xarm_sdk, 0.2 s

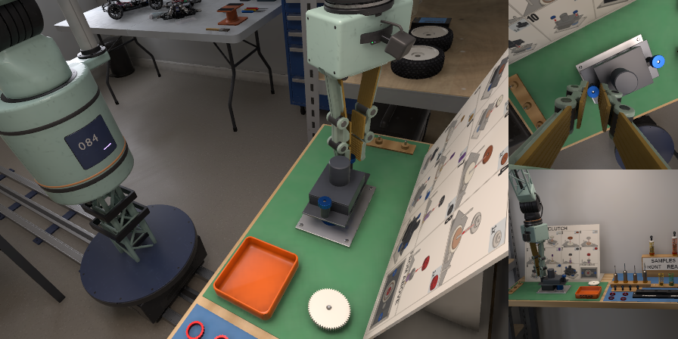R 854 90 98, 0 -3 -100, -55 -84 2, 19. Camera 998 -371 475, -48 60 -65, 84 51 -15
arm.set_servo_cartesian([854.1, 90.2, 98.0, 178.7, -1.1, -33.1])
arm.set_gripper_position(93)

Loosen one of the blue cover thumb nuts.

arm.set_servo_cartesian([854.1, 90.1, 98.0, 178.4, -0.8, -19.6])
arm.set_gripper_position(166)
